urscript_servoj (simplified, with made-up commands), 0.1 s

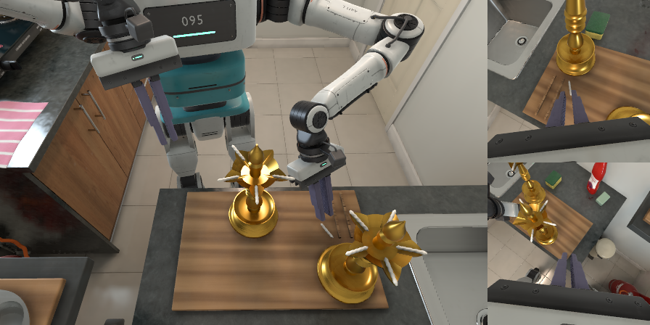R joints 133 35 -102 119 -71 77 64, 408 -90 290, 33 10 -94, 29 -96 0, 10. L joints 87 47 -100 111 -126 78 90, 535 240 62, 46 16 -88, 33 -95 -1, 15. Torso joints 379. Base. Camera 781 -15 675, -58 12 -81, 21 98 -1
right: servoj([2.3263, 0.6177, -1.7872, 2.0717, -1.2389, 1.3460, 1.1150])
right: rq_move(235)
left: servoj([1.5167, 0.8258, -1.7495, 1.9415, -2.2013, 1.3591, 1.5654])
left: rq_move(225)
set_torso([0.379])
set_base([0.000, 0.000, 0.0000])

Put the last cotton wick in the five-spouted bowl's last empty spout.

left: servoj([1.4966, 0.8109, -1.7525, 1.9265, -2.2240, 1.3481, 1.5871])
